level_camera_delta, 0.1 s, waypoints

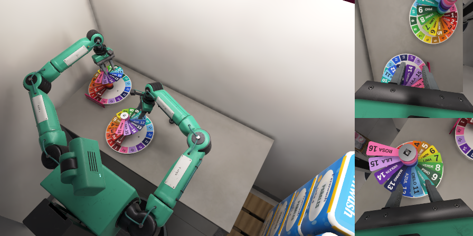R -217 1173 783, -46 89 -8, -17 0 98, 55. L -399 1080 1015, 17 97 -19, -75 0 -66, 41. Base. Camera 1371, 0 84 54, 100 1 0

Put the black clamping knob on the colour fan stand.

R548530514504481484497 L498500500 B500499500
